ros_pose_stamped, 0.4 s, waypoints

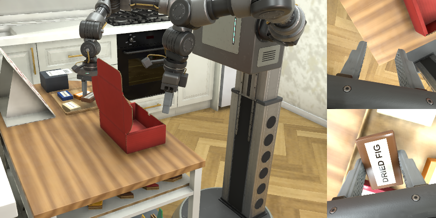R 547 -355 48, 10 6 -99, 55 -84 0, 49. L 523 204 202, 10 -11 -99, -69 -72 1, 45. Base. Camera 1123 1066 657, -51 -76 -41, -83 56 1
right_pose: {position: {x: 0.5469, y: -0.3549, z: 0.0480}, orientation: {x: -0.957, y: -0.285, z: -0.059, w: 0.016}}
right_gripper: {position: 0.0489}
left_pose: {position: {x: 0.5228, y: 0.2042, z: 0.2018}, orientation: {x: 0.926, y: -0.370, z: 0.064, w: 0.032}}
left_gripper: {position: 0.0450}
base: {forward: 0.0000, left: 0.0000, turn_left: 0.000}

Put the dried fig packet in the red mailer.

right_pose: {position: {x: 0.5089, y: -0.2125, z: 0.1071}, orientation: {x: -0.990, y: -0.126, z: -0.058, w: 0.006}}
right_gripper: {position: 0.0389}
left_pose: {position: {x: 0.5219, y: 0.2049, z: 0.2020}, orientation: {x: 0.926, y: -0.370, z: 0.065, w: 0.032}}
